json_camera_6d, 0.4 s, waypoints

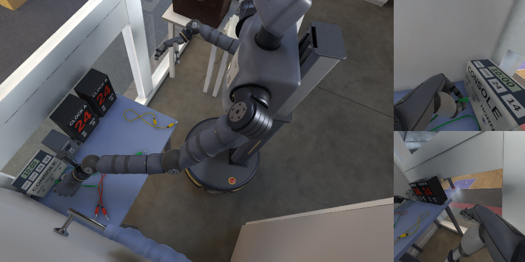R -156 -376 1215, -22 96 19, -97 -22 0, 96, tips 15 -12 123, 21 106 124, 4 106 125, -13 107 122, -28 104 102. L -573 216 953, -66 7 75, 38 -83 41, 1, tips 16 -36 125, 16 -58 125, 6 -45 63, -10 -43 56, -22 -42 51. Base. Camera 1052, 9 -41 -91
{"right": {"position": [-0.156, -0.376, 1.215], "rotation": [-0.042, 0.180, -0.983, -0.975, -0.222, 0.001], "gripper": 0.096, "thumb": [0.015, -0.012, 0.123], "index": [0.021, 0.106, 0.124], "middle": [0.004, 0.106, 0.125], "ring": [-0.013, 0.107, 0.122], "little": [-0.028, 0.104, 0.102]}, "left": {"position": [-0.573, 0.216, 0.953], "rotation": [-0.643, -0.561, -0.522, 0.384, -0.825, 0.414], "gripper": 0.001, "thumb": [0.016, -0.036, 0.125], "index": [0.016, -0.058, 0.125], "middle": [0.006, -0.045, 0.063], "ring": [-0.010, -0.043, 0.056], "little": [-0.022, -0.042, 0.051]}, "base": [0.000, 0.000, 0.000]}

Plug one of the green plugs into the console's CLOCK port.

{"right": {"position": [-0.156, -0.376, 1.216], "rotation": [-0.042, 0.180, -0.983, -0.975, -0.222, 0.001], "gripper": 0.096, "thumb": [0.015, -0.012, 0.123], "index": [0.021, 0.106, 0.124], "middle": [0.004, 0.106, 0.125], "ring": [-0.013, 0.107, 0.122], "little": [-0.028, 0.104, 0.102]}, "left": {"position": [-0.576, 0.214, 0.954], "rotation": [-0.642, -0.561, -0.522, 0.384, -0.825, 0.414], "gripper": 0.000, "thumb": [0.019, -0.054, 0.118], "index": [0.019, -0.041, 0.118], "middle": [0.006, -0.045, 0.063], "ring": [-0.010, -0.043, 0.056], "little": [-0.021, -0.042, 0.051]}, "base": [0.000, 0.000, 0.000]}
